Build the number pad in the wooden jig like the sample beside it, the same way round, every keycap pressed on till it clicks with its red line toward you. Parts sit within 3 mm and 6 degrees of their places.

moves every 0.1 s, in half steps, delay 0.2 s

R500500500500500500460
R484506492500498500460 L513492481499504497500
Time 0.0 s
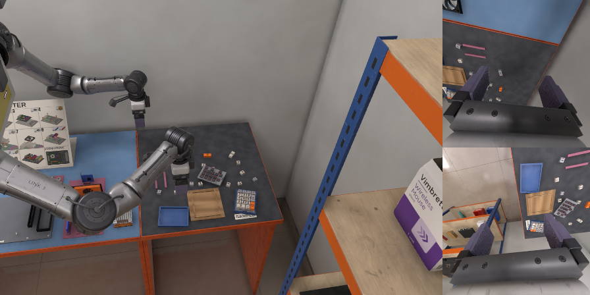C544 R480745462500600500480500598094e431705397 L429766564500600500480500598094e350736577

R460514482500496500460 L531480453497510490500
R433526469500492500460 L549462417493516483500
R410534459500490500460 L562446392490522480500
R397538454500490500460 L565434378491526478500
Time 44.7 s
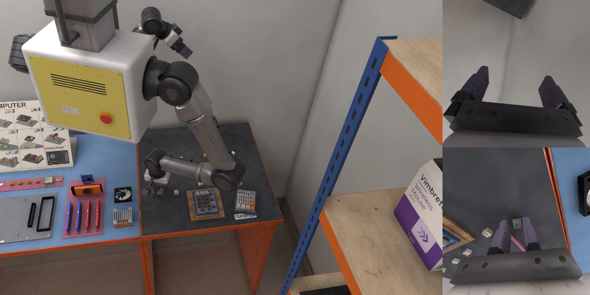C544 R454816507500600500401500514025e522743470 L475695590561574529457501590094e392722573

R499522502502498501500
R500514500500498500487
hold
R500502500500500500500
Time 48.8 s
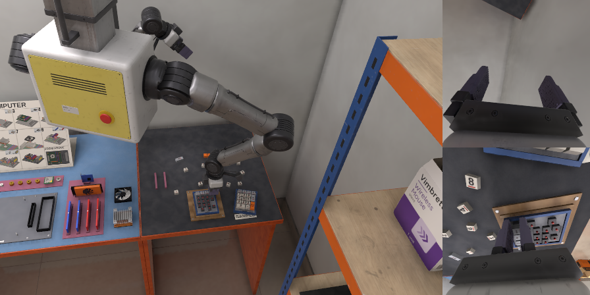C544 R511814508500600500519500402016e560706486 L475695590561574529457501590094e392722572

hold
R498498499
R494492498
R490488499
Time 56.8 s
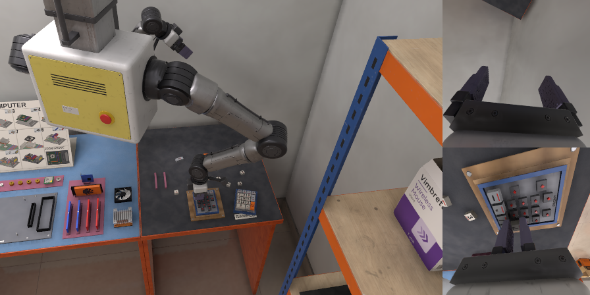C544 R496814500500600500518500402016e556714485 L475695590561574529457501590094e392722573

hold
hold
hold
hold
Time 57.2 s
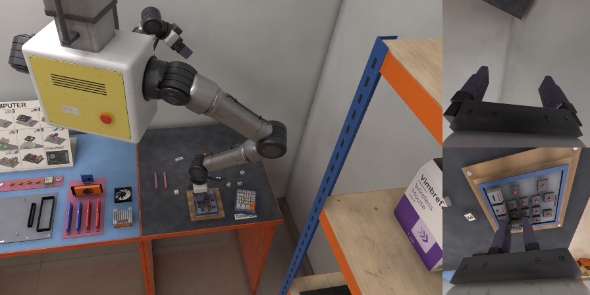C544 R496814500500600500518500402026e555714485 L475695590561574529457501590094e392722573

R501494498
R501490498500500500479
R500492500
hold
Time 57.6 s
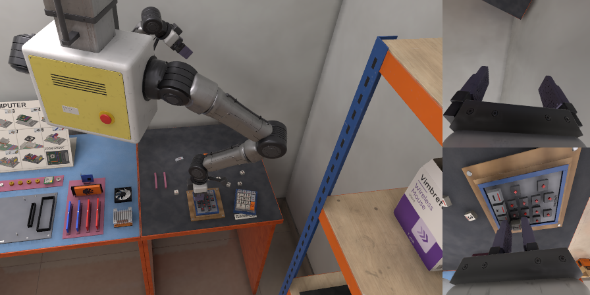C544 R496813500500600500518500402017e556713484 L475695590561574529457501590094e392722573

hold
hold
R500508500
R500516500
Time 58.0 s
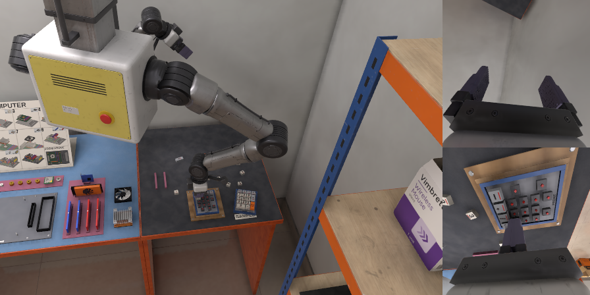C544 R496812500500600501518501402000e556713485 L475695590561574529457501590094e392722573

R498520499
R500522500
R500522500
hold
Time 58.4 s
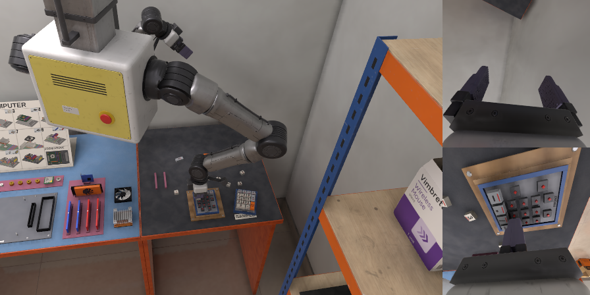C544 R496814500500600501518501402000e555714485 L475695590561574529457501590094e392722572

hold
hold
R500500500
R502482501500502500525
R512476508500520500500
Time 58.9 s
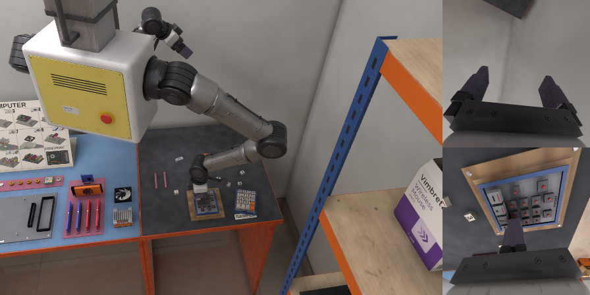C544 R496814500500600500518500402000e555714485 L475695590561574529457501590094e392722572

R525482519500544500500
R537494527500568500500
R543498534500582500500
R551500536500588500500e510480489
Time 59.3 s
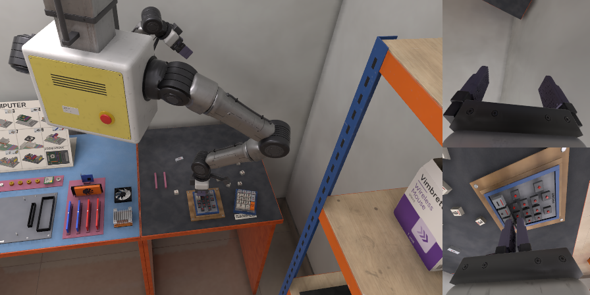C544 R500811504500600500490500400017e558710482 L475695590561574529457501590094e392722573

R550500538500590500500
R550500538500590500500
R549500536500588500500
R551500536500590500500
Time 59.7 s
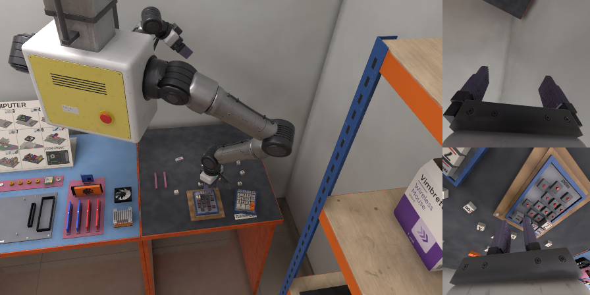C544 R509810511500600500439500421025e559708480 L475695590561574529457501590094e392722572

R549502536500590500500
R548510538500590500500
R547518535500586500500
R540522531500572500500e496510507
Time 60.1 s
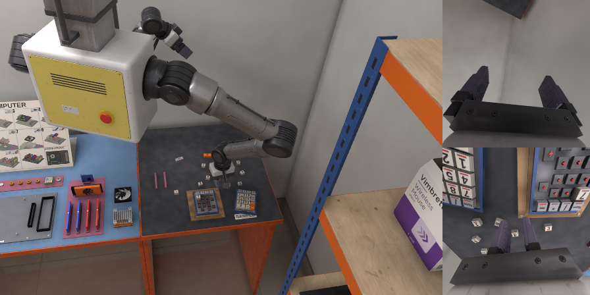C544 R520811518500600500403500474025e560706478 L475695590561574529457501590094e392722572

R530520523500556500500
R518514515500534500500
R508510507500518500500
R504506501
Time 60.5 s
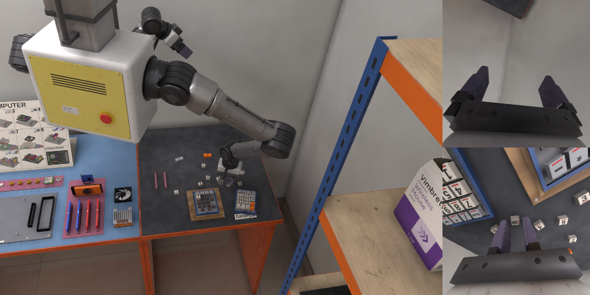C544 R528815524500600500403500524025e559709478 L475695590561574529457501590094e392722573

hold
hold
R500514500500498500500
R500526500500494500500
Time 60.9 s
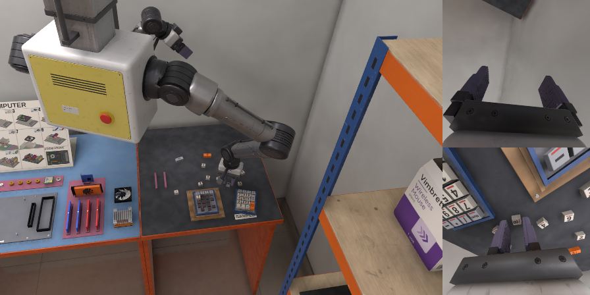C544 R528816524500600500404500527025e558709479 L475695590561574529457501590094e392722573

R497524501
R497512501500498500487
R500504500
hold
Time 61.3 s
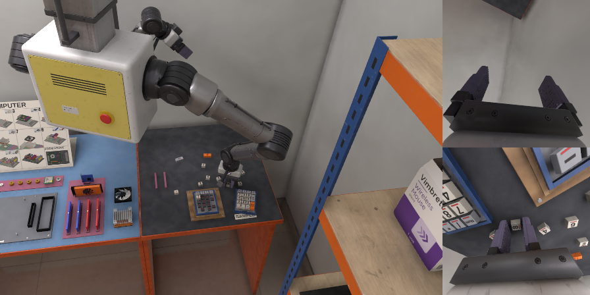C544 R528820524500600500403500524025e557712480 L475695590561574529457501590094e392722572

hold
hold
hold
hold
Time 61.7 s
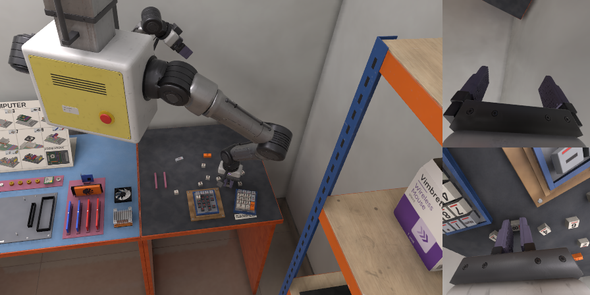C544 R528820524500600500403500524016e557712480 L475695590561574529457501590094e392722572

R500496500500500500495
R500490500
R502478501
R501468498500496500500
R492456491500478500500
R479452482500458500500
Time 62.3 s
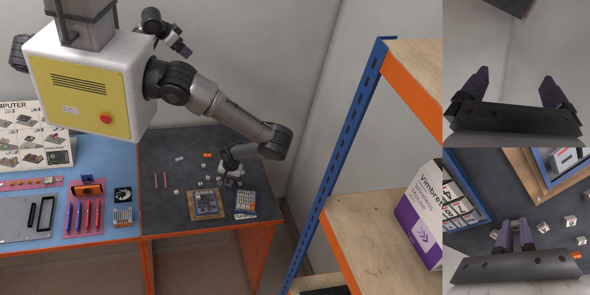C544 R528817524500600500403500524016e558709479 L475695590561574529457501590094e392722572

R469466475500436500500
R462488468500420500500
R457500464500412500500
R455502464500410500500
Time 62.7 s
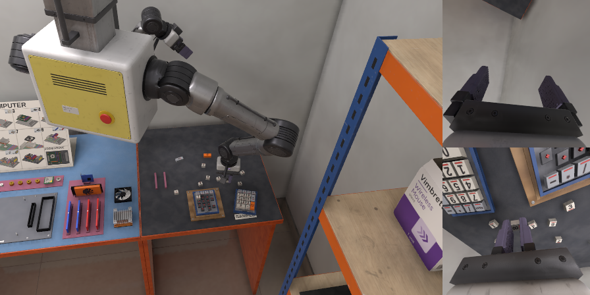C544 R524809521500600500400500497016e561705477 L475695590561574529457501590094e392722572

R457500464500412500500
R457500464500412500500e498504512
R457500464500412500500e497504514
R457500464500412500500e497506514
